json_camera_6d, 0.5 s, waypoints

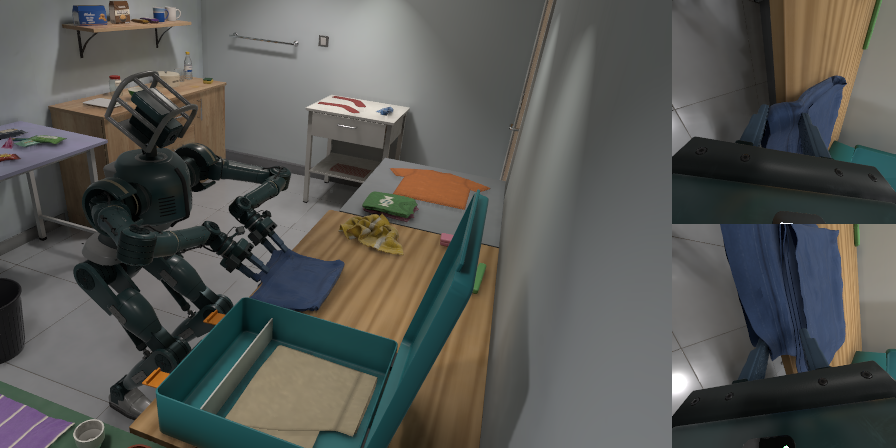R -240 159 1553, 75 63 22, 63 -57 -52, 43. L -190 96 1690, 68 74 4, 54 -45 -71, 43. Base. Camera 1646, 9 -89 -45
{"right": {"position": [-0.240, 0.159, 1.553], "rotation": [0.201, -0.533, 0.822, 0.632, -0.570, -0.525], "gripper": 0.043}, "left": {"position": [-0.190, 0.096, 1.690], "rotation": [0.507, -0.503, 0.700, 0.536, -0.452, -0.713], "gripper": 0.043}, "base": [0.000, 0.000, 0.000]}

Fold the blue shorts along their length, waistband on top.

{"right": {"position": [-0.243, 0.159, 1.554], "rotation": [0.203, -0.533, 0.821, 0.632, -0.569, -0.526], "gripper": 0.025}, "left": {"position": [-0.194, 0.097, 1.691], "rotation": [0.505, -0.504, 0.701, 0.537, -0.453, -0.712], "gripper": 0.026}, "base": [0.000, 0.000, 0.000]}
